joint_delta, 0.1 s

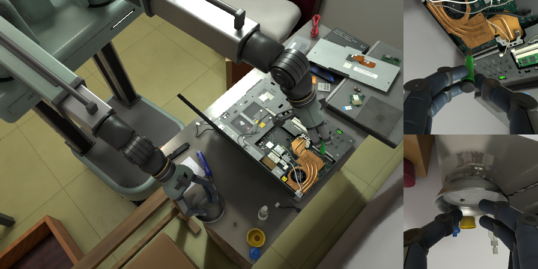R joints -3 69 73 9 -24 -103, 681 -124 36, 70 10 -71, -15 99 -1, 20, tips 0 -19 146, 12 18 147, -12 18 147. L joints -2 87 247 -9 -61 -39, 825 172 132, 45 12 -89, -66 71 -24, 6, tips 0 11 145, 12 -11 146, -12 -13 146. Torso joints 636. Camera 864 -259 828, -36 32 -87, 78 62 -10

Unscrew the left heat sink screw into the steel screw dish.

Rt500500500i500500500m500500500 L528496489596540054494t500485493i500512495m500514495
